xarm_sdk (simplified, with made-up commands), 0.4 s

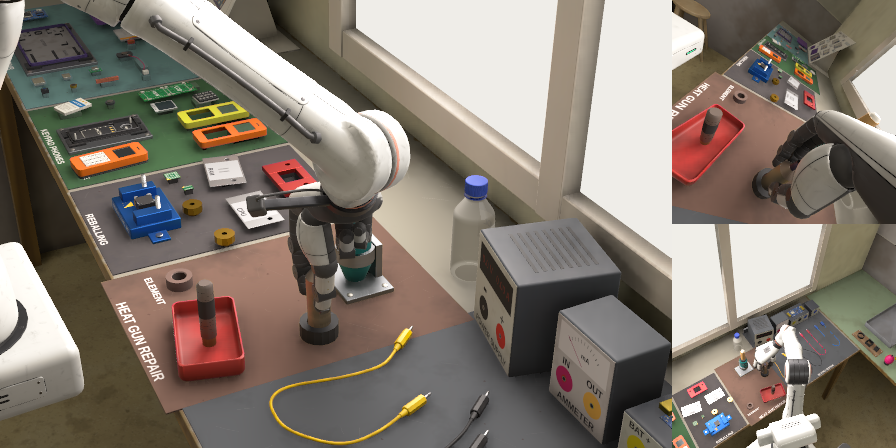R 482 -175 72, 0 0 -100, 26 96 0, 21, tips 22 44 176, 34 86 178, 9 86 178, -14 57 90, -30 57 80. Camera -26 -1165 844, 41 75 -52, 88 -48 -1
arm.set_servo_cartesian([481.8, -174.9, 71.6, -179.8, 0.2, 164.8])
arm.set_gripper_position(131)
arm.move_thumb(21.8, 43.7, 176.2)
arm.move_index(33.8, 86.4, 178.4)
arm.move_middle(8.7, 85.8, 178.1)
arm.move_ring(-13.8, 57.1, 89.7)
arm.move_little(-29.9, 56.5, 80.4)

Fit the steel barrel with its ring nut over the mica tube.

arm.set_servo_cartesian([481.6, -175.9, 84.3, -179.8, 0.2, 164.8])
arm.set_gripper_position(39)
arm.move_thumb(23.6, 61.2, 171.5)
arm.move_index(31.7, 75.9, 175.3)
arm.move_middle(8.7, 76.5, 174.0)
arm.move_ring(-13.7, 58.1, 83.0)
arm.move_little(-29.6, 57.3, 75.2)
